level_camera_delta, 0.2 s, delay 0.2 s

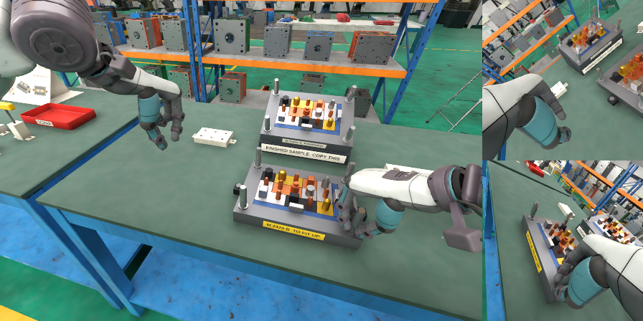R 228 371 274, -3 100 6, -48 -6 87, 4, tips 21 42 153, 33 66 154, 9 66 152. L -161 257 418, 0 100 0, -44 0 -90, 6, tips 21 -39 153, 23 -78 155, 9 -54 92. Base. Camera 428, 0 61 79, 100 0 0

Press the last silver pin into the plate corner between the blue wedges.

R500495499499500500496t501513496i499495498m499496500 L501500501500500500499t500501500i500501500m499500500 B500500500
